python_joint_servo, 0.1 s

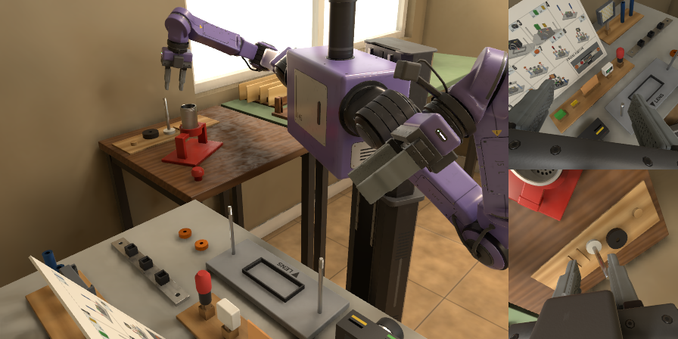R joints 146 97 60 114 32 137 54, 411 -490 206, 20 -14 -97, 98 1 20, 37. L joints 149 137 101 134 56 131 -78, 259 489 294, 79 -11 -60, -36 -87 -32, 94. Torso joints 711. Base. Camera 541 941 577, -24 -86 -44, -96 29 -4
right.servo_j([2.543, 1.686, 1.046, 1.988, 0.558, 2.384, 0.948])
right.gripper.move(0.037)
left.servo_j([2.598, 2.396, 1.755, 2.333, 0.971, 2.288, -1.358])
left.gripper.move(0.094)
torso.move(0.711)
base.move(0.000, 0.000, 0.000)

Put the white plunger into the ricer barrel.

right.servo_j([2.489, 1.724, 1.078, 1.948, 0.510, 2.302, 0.520])
